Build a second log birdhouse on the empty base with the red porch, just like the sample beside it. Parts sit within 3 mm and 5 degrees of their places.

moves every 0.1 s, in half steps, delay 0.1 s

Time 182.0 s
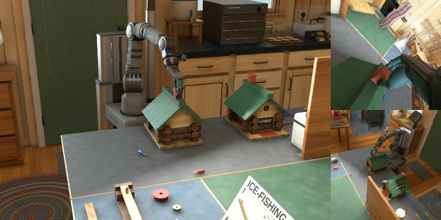C521 R517637657500600500532500405025t513519605i517556605m504557605e462588750

Rt500510498i500494499m500496499
R493502503498500500500t501500500i500499500m500499500
Rt501499500i500501500m500501500
Rt500498500i500501500m500502500
Rt500498500i500502500m500502500
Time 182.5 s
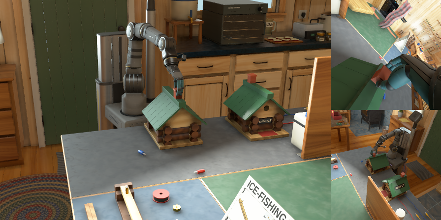C521 R517637657501600500531499405028t513517605i517558606m503558606e462588750

Rt500498500i500503500m500503500
Rt500493500i500509500m500509500
Rt500494500
hold
hold
R493478503
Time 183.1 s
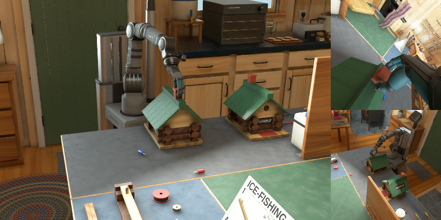C521 R517637657501600499531499405043t513511605i518566606m503567606e462588750

R493452504t500494500i500506500m500506500
R484420517t500489500i500512500m500512500
R473402535t500486500i500514500m500514500e505502514
R458406558m500510499e503506540
R447420576
